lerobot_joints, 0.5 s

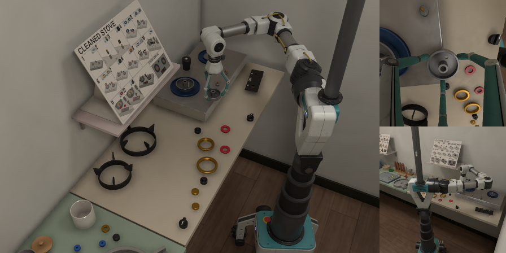R joints 102 83 -97 111 -88 92 90, 405 -386 119, 0 1 -100, -48 88 1, 75, tips 0 -43 199, 38 23 199, -38 23 199. Torso joints 375. Base. Camera 459 1172 1434, 3 -71 -70, -100 -4 0
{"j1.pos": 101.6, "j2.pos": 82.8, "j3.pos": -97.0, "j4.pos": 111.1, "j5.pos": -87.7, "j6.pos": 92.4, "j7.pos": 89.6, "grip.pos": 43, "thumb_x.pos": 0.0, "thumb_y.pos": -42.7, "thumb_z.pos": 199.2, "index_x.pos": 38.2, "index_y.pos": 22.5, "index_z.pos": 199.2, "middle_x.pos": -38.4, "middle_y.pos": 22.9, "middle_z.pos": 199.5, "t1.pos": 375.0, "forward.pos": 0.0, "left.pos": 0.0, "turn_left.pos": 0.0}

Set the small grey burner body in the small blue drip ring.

{"j1.pos": 101.1, "j2.pos": 93.2, "j3.pos": -92.3, "j4.pos": 98.6, "j5.pos": -89.4, "j6.pos": 97.2, "j7.pos": 88.1, "grip.pos": 34, "thumb_x.pos": 0.0, "thumb_y.pos": -24.7, "thumb_z.pos": 196.2, "index_x.pos": 12.3, "index_y.pos": 7.4, "index_z.pos": 193.2, "middle_x.pos": -12.5, "middle_y.pos": 7.9, "middle_z.pos": 193.8, "t1.pos": 375.1, "forward.pos": 0.0, "left.pos": -0.1, "turn_left.pos": 0.0}
